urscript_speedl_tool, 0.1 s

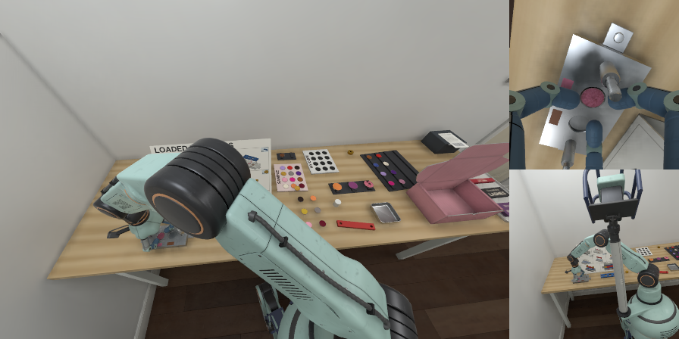R -346 631 218, -1 100 0, 3 0 100, 32, tips 0 -24 133, 21 12 133, -21 12 133. Base. Camera 659, 0 77 64, 100 0 0

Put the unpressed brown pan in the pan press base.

speedl(in_tool([-0.092, 0.102, -0.167, -0.22, 0.34, 0.00]), a=5)
rq_move(195)
set_thumb([0.000, 0.000, 0.000])
set_index([0.000, 0.000, 0.000])
set_middle([0.000, 0.000, 0.000])
set_base([0.000, 0.000, 0.00])
